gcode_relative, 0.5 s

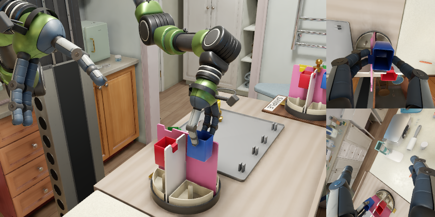R 631 -431 443, 65 -21 -73, -68 -59 -44, 126, tips 0 -75 146, 12 74 147, -12 74 147. L 672 -78 226, 0 -6 -100, 7 -100 6, 47, tips 0 32 145, 12 -32 147, -12 -32 147. Base. Camera 1049 -656 629, -60 68 -43, 76 65 -3

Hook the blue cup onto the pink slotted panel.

T1 G91 G1 X0.0 Y-0.4 Z-0.1
T2 G91 G1 X-0.1 Y-0.4 Z-18.2 A-0.2 B-0.1 C-0.1 S32.9
